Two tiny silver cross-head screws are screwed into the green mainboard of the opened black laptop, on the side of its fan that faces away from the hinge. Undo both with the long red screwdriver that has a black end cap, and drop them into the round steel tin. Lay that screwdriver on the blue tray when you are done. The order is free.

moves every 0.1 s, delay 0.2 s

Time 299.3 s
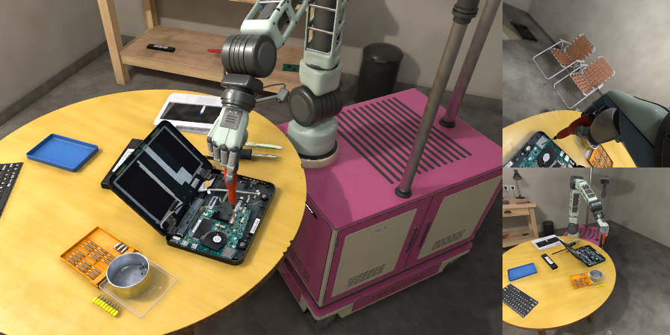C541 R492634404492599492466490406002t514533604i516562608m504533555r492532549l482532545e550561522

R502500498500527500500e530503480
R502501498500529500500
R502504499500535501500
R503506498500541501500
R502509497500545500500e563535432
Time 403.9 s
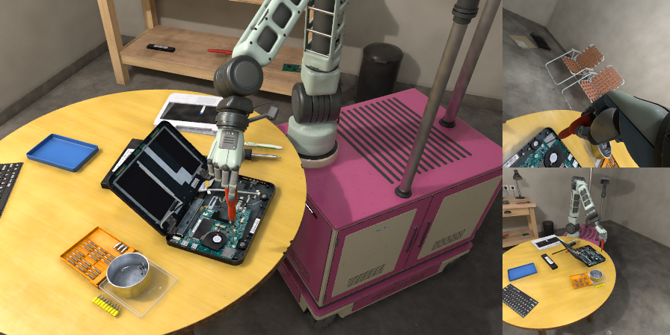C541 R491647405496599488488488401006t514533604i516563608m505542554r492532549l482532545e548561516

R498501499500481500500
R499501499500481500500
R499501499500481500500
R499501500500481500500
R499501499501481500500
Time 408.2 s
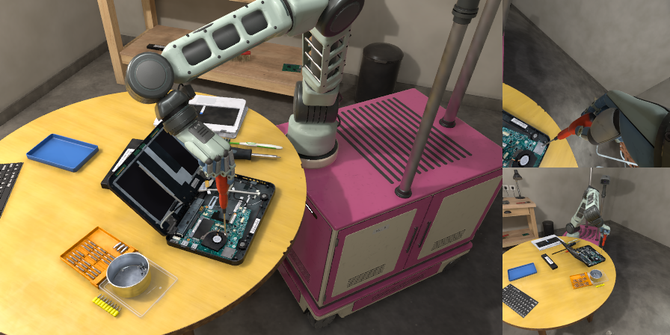C541 R484634399507599493586490450006t514533604i516562608m505542554r492532549l482532545e541578472

R457499475502514506500
R458499475501514506500e474522480
R460498477501513505500e473521484
R461499479501513505500
R467499480501511504500
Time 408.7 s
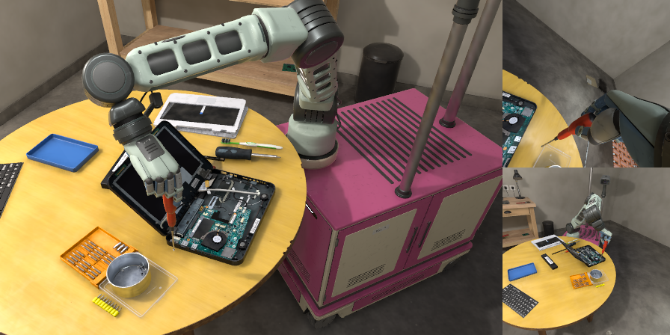C541 R461633385496600497571500430006t514533604i516562608m505542554r492532549l482532545e530590459

R475498485501508504500
R482499490501506503500
R488499494500504502500
R494498497
R499499500500501500500
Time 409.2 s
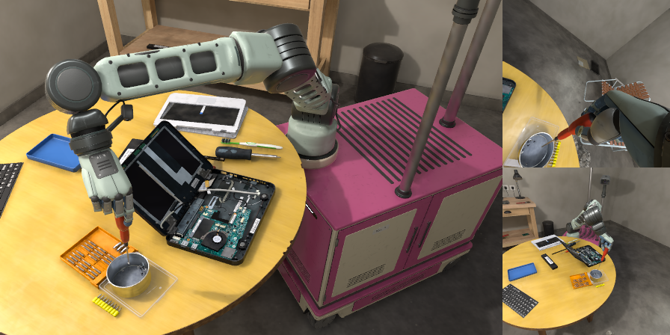C541 R444633376489599501557507418006t514533604i516562608m505542554r492532549l482532545e518601452

R501499501
hold
hold
hold
R500504503
R499509506
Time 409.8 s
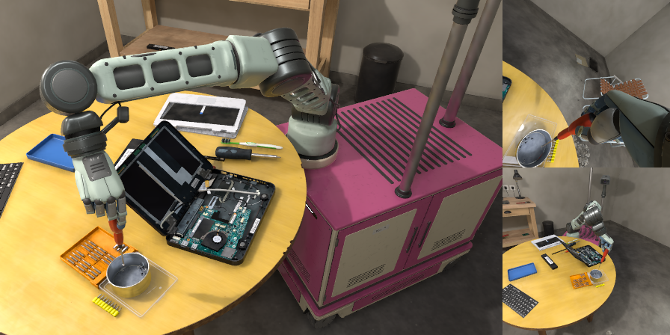C541 R442633375488599501555507417006t514533604i516562608m505542554r492532549l482532545e516602451

R498515509
R497519511
R494519512
R491515512
R489509511
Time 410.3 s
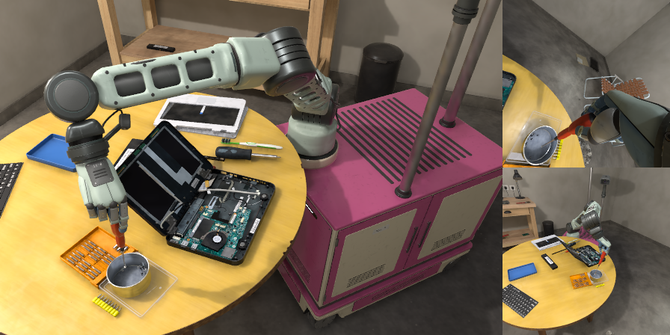C541 R441640378488599501555507417006t514533604i516562608m505542554r492532549l482532545e518601451

R490504509
R491500508
R492499507
R493499506
R493498506
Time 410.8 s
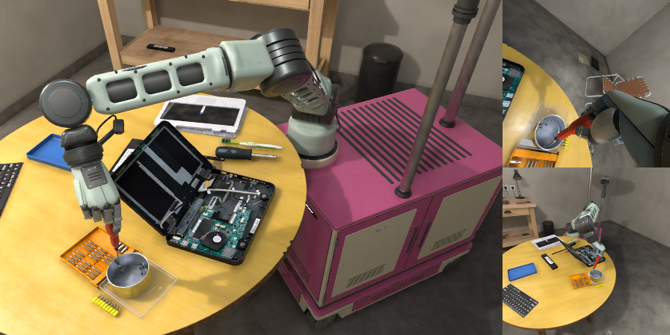C541 R436645383488599501555507417006t514533604i516562608m505542554r492532549l482532545e516602451

R493498507
R494498507
R497499504
R500499501500500501500
R505498497
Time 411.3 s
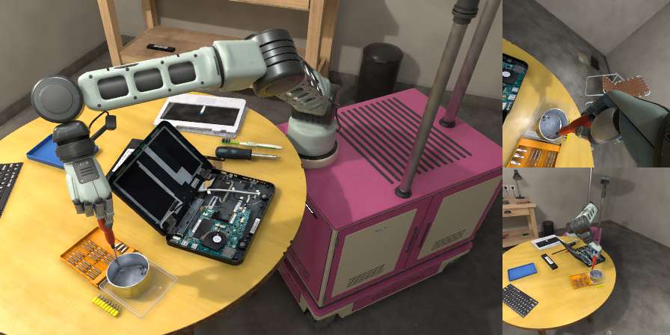C541 R432645386489599501555507417007t514533604i516562608m505542554r492532549l482532545e513603452

R510497494
R515497491
R518496488
R519489487
R517482488
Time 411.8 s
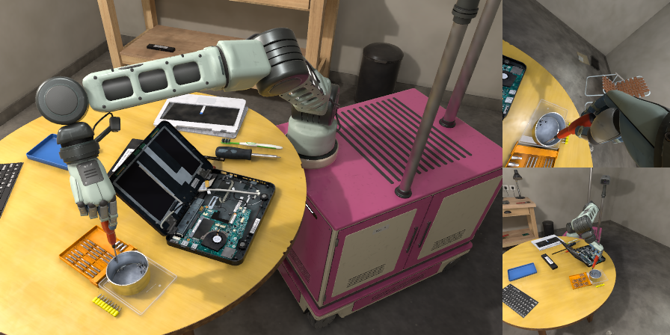C541 R435645384488599501555508417007t514533604i516562608m505542554r492532549l482532545e516602452

R513477492
R509477495
R505481498
R503486499
R502492500
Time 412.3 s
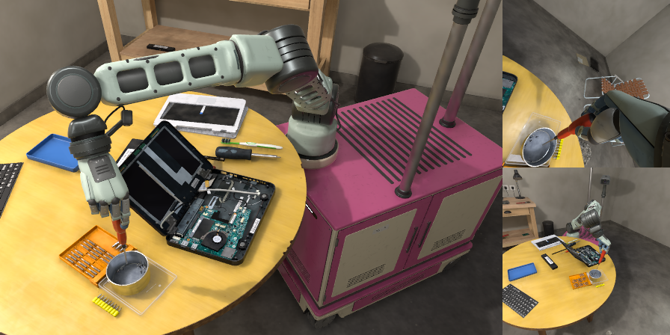C541 R442636378488599501555508417007t514533604i516562608m505542554r492532549l482532545e519600452

hold
R501498500
hold
R500498501
R497498504499501500500
R492498507499503499500
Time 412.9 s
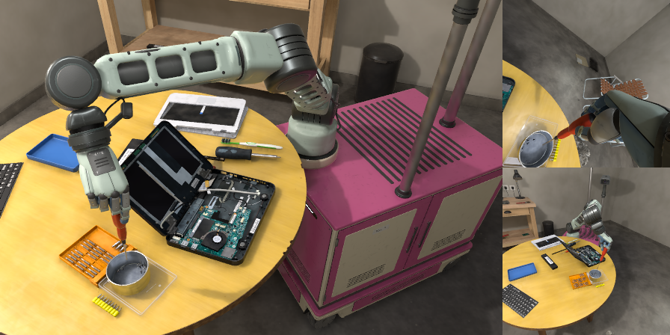C541 R443633377488599501555508417007t514533604i516562608m505542554r492532549l482532545e519600452

R487497511499505499500
R483497514499506500500e491497507
R478496517499507500500
R474496519499508499500
R469496523498510499500
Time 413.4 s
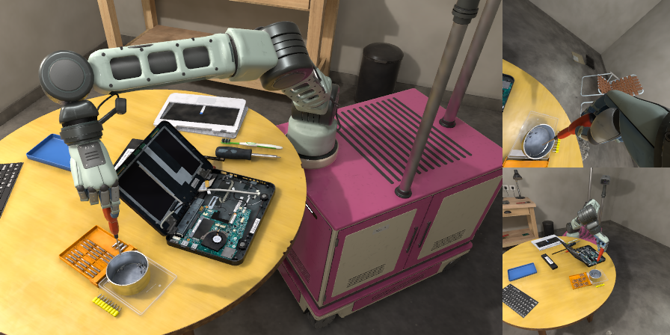C541 R438632381489599500550506414007t514533604i516562608m505542554r492532549l482532545e517599454

R466495526497512500500
R466495529497512500500
R466496531498512500500
R467497533498512501500
R470498535498511502500
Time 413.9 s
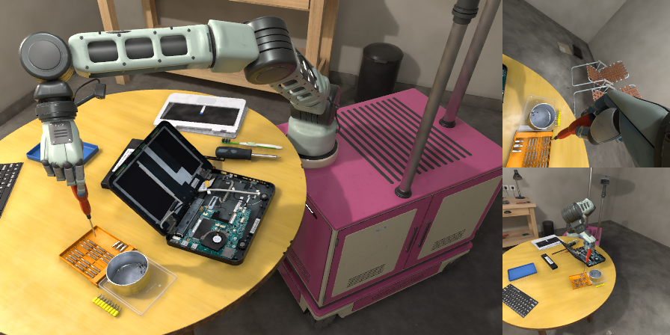C541 R423630392490599499535502406007t514533604i516562608m505542554r492532549l482532545e509599458

R472499538498510503500
R473500539498510503500
R476500539498510503500
R479501541499509504500e499491512
R480502541499509504500e499491512
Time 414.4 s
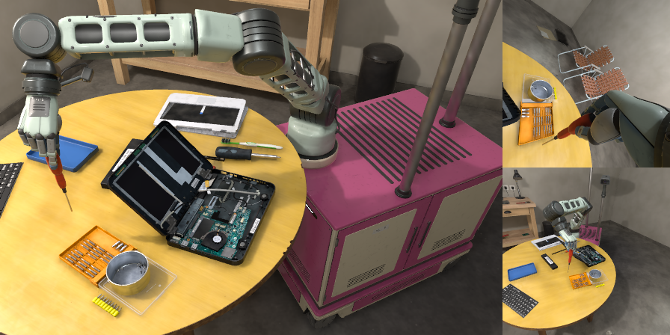C541 R404630413486599497513499401007t514533604i516562608m505542554r492532549l482532545e505596464

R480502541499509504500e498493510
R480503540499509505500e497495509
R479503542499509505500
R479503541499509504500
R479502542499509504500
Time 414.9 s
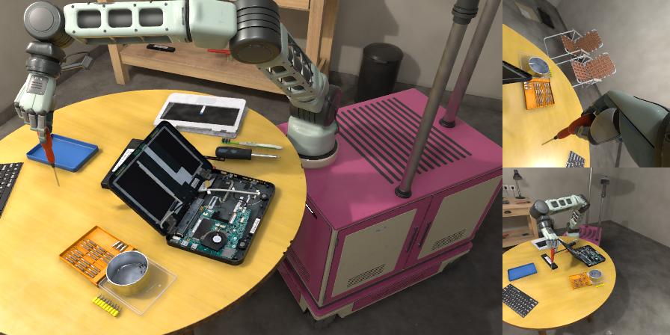C541 R392632435478598498495497400007t514533604i516562608m505542554r492532549l482532545e504592469

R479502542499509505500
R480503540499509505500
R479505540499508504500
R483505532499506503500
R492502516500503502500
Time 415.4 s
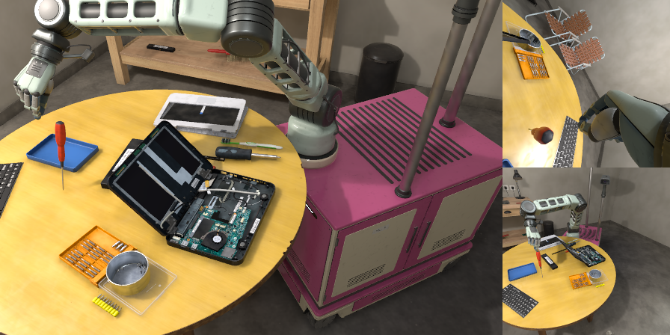C541 R379634457470596500479493402000t515543601i516551606m505542554r492532549l482532545e500591474

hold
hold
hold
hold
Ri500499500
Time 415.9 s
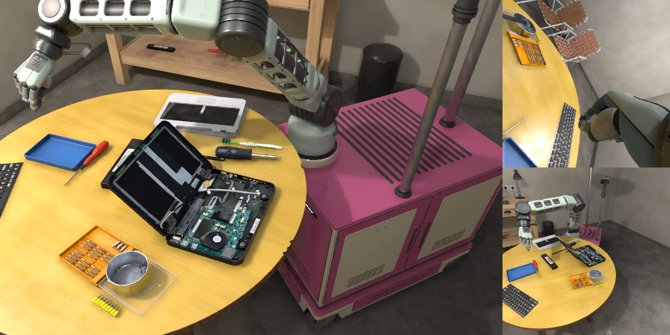C541 R375636466468595501474492404000t515543600i516551606m505542554r492532549l482532545e497592476

Rt499494503i500506502m500498505
R501499501t498478506i501517502m499499523r500500501l500500501
Rt498464506i503528500m499520545r500500502
Rt499459502i504527498m500544545r500501504l500500503
R501498500t499466498i503518497m501545529l500500502
Rt499477496i502512497m501533508
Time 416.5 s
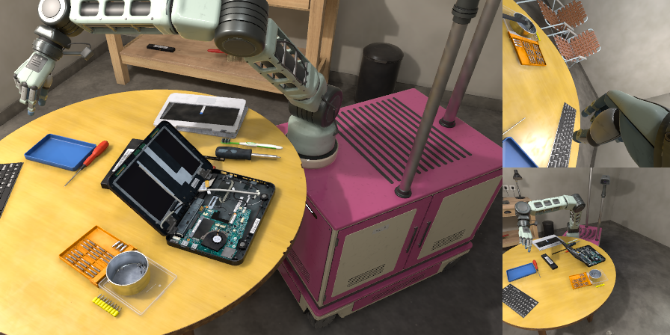C541 R375636466468595501474492404028t513519607i517573608m504545588r492532551l482532546e497592476

Rm501515500l500500501
Rr500500501
Rm500503500
R501500500500499500500t500506501i500494501m500493500r500501502l500501502
R502502502501497500500t500512501i500488501m500488500
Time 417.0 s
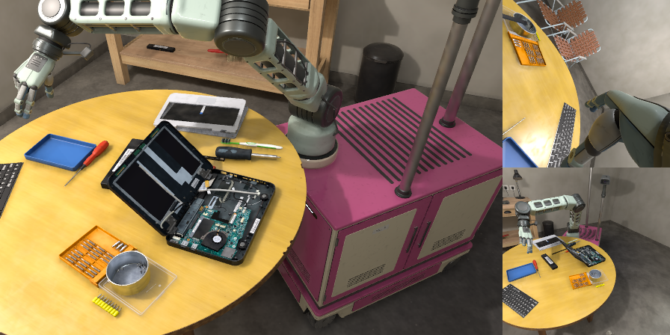C541 R375636466468595501474492404081t512490603i520588605m505589605r492533554l482532549e497592476

R503504504502495499500t500514501i500488500m500488500
R505507506503492499500t500512500m500488500
R507510508504488498500t500512500i500493499m500488500
R508513510505486498500t500503500i500493500m500492500
R508515511506484497500t501510499m500497499r500500499l501500499
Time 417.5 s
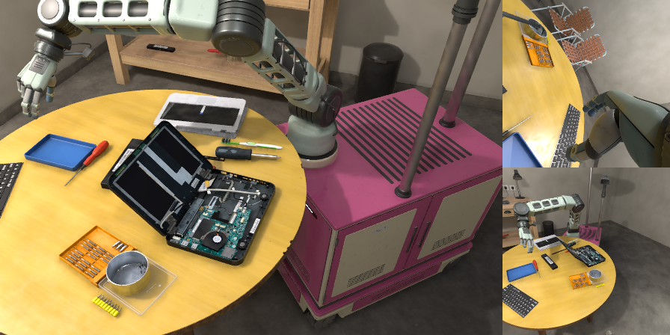C541 R376639467469595501484496401057t512505604i520575605m505574605r492534555l482533550e496592477

R509516511507483497500t500505500i500496500m500496500r499500500l501500500
R509516511506483497500i500495500
R509515511506484498500t500505500m500496500
R509516511506483498500t500499500i500499500m500499500
R509516510506483497500t500499500i500499500
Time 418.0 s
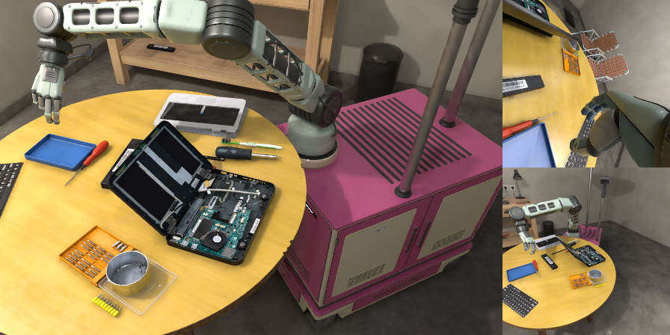C541 R380648473473596503514507401040t513514604i520566605m505566605r491534555l482533550e490595479

R508515511507483497500t500499500r501500500
R508515511507484497500
R509516511506484497500
R509516511506483497500
R509515511506483498500
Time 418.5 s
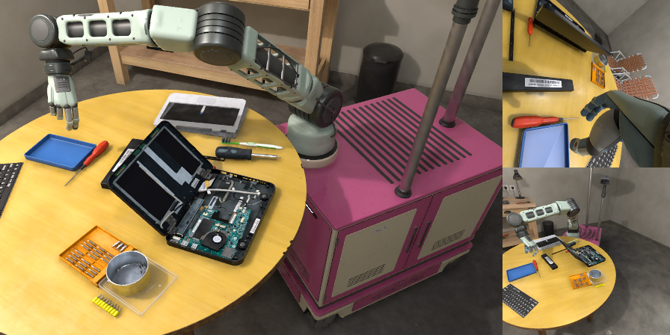C541 R385657479476597507545517412038t513514604i520565605m505565605r492534556l482533550e484599479

R509516510506483498500
R509516510507483497500
R509516511507483497500
R509515511506484498500
R509515511506484498500
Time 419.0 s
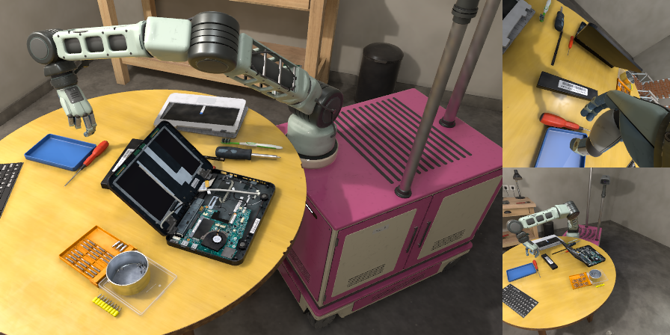C541 R389666485478597511571523433038t513514604i520565605m505565605r492534556l483533550e481603477

R509515510506485497500
R508513509506486498500
R506510507505489499500
R505507505503492499500
R503504504502495499500
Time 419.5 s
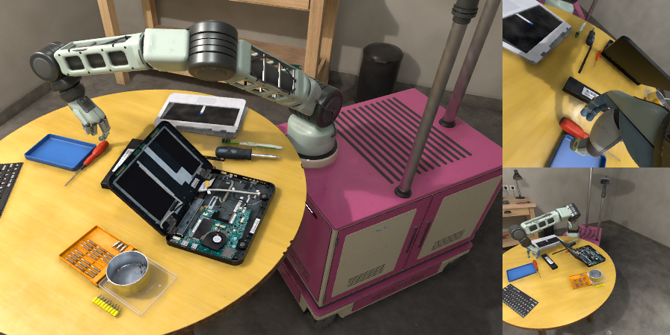C541 R393674491478596515587526458038t513514604i520565605m505565605r492534556l483533550e481607474

R502501502
hold
R501498500500500500500
hold
hold
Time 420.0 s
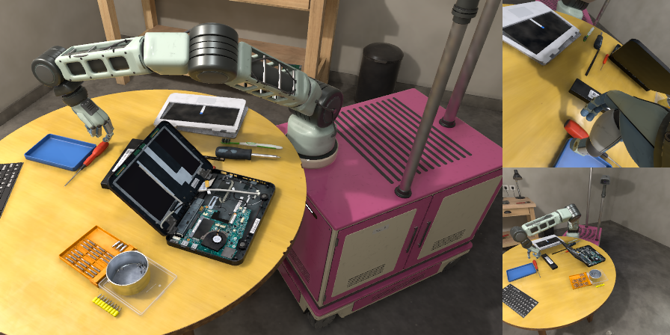C541 R394676492478596516590526464038t513514604i520565605m505565605r492534556l483533550e481608473

R501499500
R501499499
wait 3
R502500500
R502502501
R503504501
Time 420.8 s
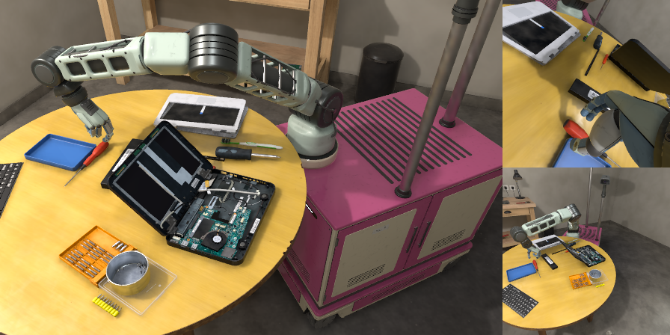C541 R394676492479596516590526464038t513514604i520565605m505565605r492534556l483533550e481608473

R503504501
R503504501
R503504502
R502504501
R501504500
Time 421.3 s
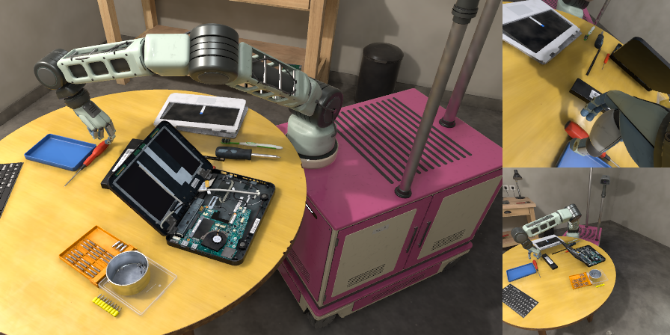C541 R395679492479596516590526464038t513514604i520565605m505565605r492534556l483533550e481608472

R501505500
R501504500
R501504500
R501504500
R501504500
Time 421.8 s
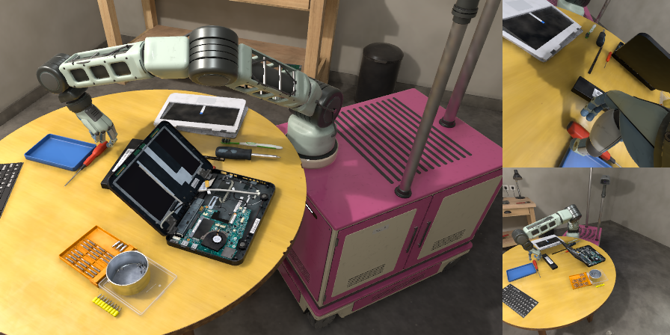C541 R396682492479596516590526464038t513514604i520565605m505565605r492534556l483533550e481609471

R501504500
R501505501
R501505501
R501504500
R501504500
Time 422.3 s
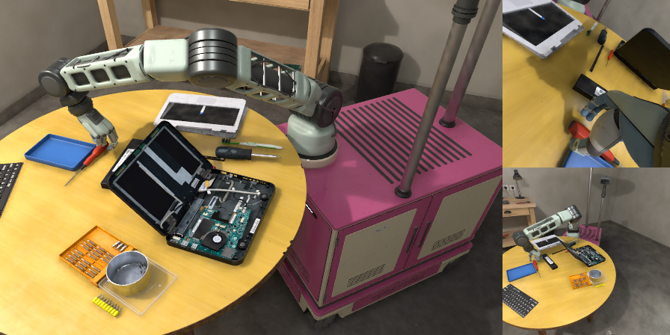C541 R396685492478596516590526464038t513514604i520565605m505565605r492534556l483533550e481610471

R501504500
R500504500
R500504500e498500502
R501499500
hold
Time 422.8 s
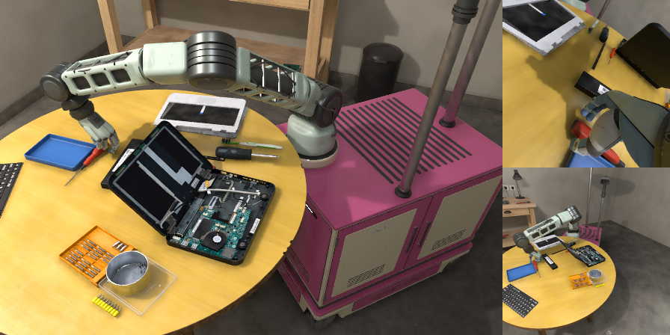C541 R396687492479596516590526464038t513514604i520565605m505565605r492534556l483533550e480611470

hold
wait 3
Rt500504500i500496500m500497501
Rt500505500i500495500m500496500
R500499500i500495500m500495500
Rt500504500i500495500m500495500
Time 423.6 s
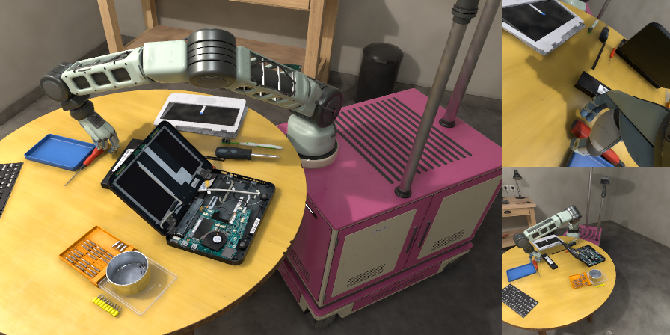C541 R396687492479596516590526464035t513516604i520563605m505563605r492534556l483533550e480610471

Rt500504500i500495500m500495500
Ri500495500m500495500
Rt500504500i500495500m500495500
Rt500504500i500495500m500495500
Rt500499500i500495500m500495500
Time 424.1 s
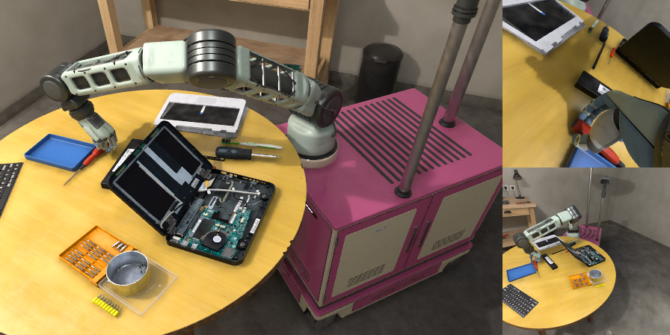C541 R396687492479596516590526464022t513521604i520555605m505556605r492534556l483533550e480610471

Rt500504499i499497499m500498499
Rt501516495i499494497m500494497r499500498l500500498
Rt502527491i498491496m499491495
Rt503528490i498489496m499489495r500500497
Ri498488496m499488495l501500498
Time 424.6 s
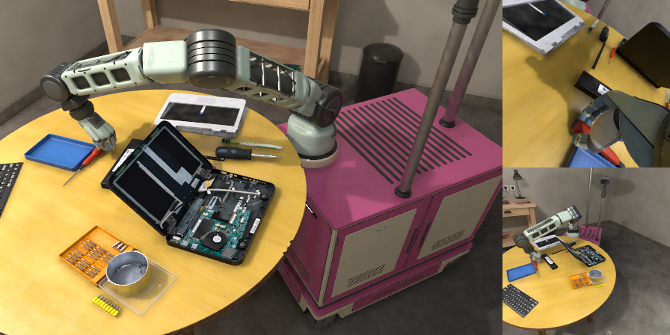C541 R396687492479596516590526464017t513523604i520552605m506553605r492534555l482533550e480610471

Ri498487496r500500498
Rt502525490r500500498l501500498
Rr500500498l500500498
R501498500
R503493500i499487495r500500498l500500498
R505488499
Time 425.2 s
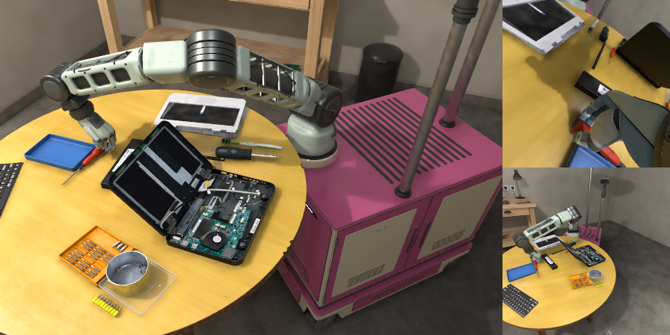C541 R396687492479596516590526464016t513524604i519552605m505553605r492533551l483533546e480610471

R504482499500502500500
R503478499500504500500r500501498l500501499
R502480499500504500500
R501486499
R501493500500501500500
